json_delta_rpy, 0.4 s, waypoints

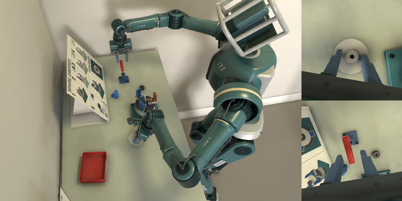R 608 -147 1019, 1 0 -100, -93 -38 0, 38. L 451 230 880, 42 0 -91, 0 -100 0, 42. Base. Camera 249 908 2006, 12 -63 -77, -98 -18 -1

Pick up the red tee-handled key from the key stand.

{"right": {"position": {"x": 6.1, "y": 1.0, "z": -54.7}, "rotation": {"roll": -0.3, "pitch": 1.8, "yaw": -0.8}}, "left": {"position": {"x": 1.9, "y": 6.8, "z": 58.7}, "rotation": {"roll": 0.0, "pitch": -0.3, "yaw": 1.0}}, "base": {"forward": -0.2, "left": 0.0, "turn_left": 0.0}}
